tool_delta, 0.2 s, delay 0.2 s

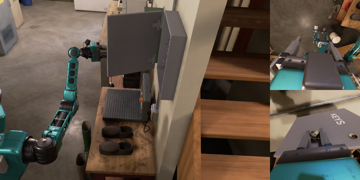R -78 640 1130, 98 0 21, 0 -100 0, 33. L -774 635 950, 0 100 0, 100 0 -1, 94. Camera 1464, 4 62 78, 100 -7 0

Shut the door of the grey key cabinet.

R412499526500492500467 L500500500
